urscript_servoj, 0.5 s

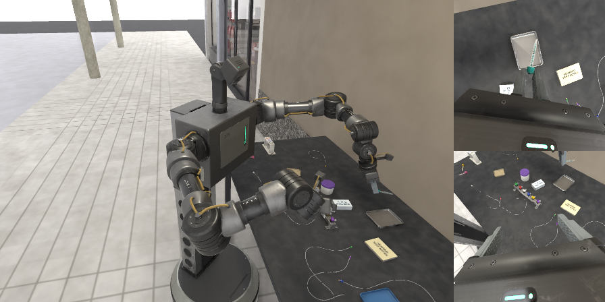R joints 87 41 -67 99 -67 29 -125, 534 -114 286, -6 77 -64, 97 19 14, 110. L joints 102 29 -106 83 -75 -12 163, 678 291 167, 40 15 -91, 35 -94 0, 14. Torso joints 756. Base. Camera 701 -854 891, -51 71 -49, 81 58 0
servoj([1.5236, 0.7082, -1.1673, 1.7199, -1.1742, 0.4996, -2.1878]) # right
rq_move(0) # right
servoj([1.7869, 0.5118, -1.8448, 1.4466, -1.3048, -0.2137, 2.8497]) # left
rq_move(222) # left
set_torso([0.756])
set_base([0.000, 0.000, 0.0000])

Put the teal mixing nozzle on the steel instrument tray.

servoj([1.5239, 0.7072, -1.1682, 1.7175, -1.1747, 0.5001, -2.1892]) # right
servoj([1.7227, 0.4952, -1.8611, 1.3463, -1.2325, -0.2313, 2.7703]) # left
rq_move(234) # left
set_base([0.000, 0.000, -0.0002])
